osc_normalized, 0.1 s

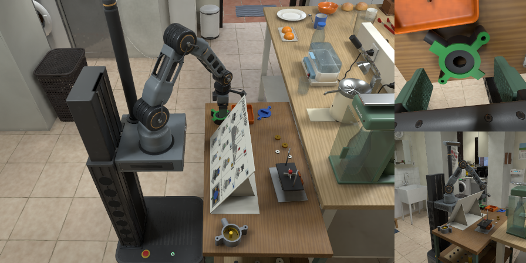R 359 252 967, 1 0 -100, 3 -100 0, 88. Base. Camera 301 -969 1964, -4 72 -69, 100 2 -4

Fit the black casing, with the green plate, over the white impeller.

[-0.013, 0.006, -0.041, 0.003, 0.001, -0.007, -0.88, 0.000, 0.000, 0.000]
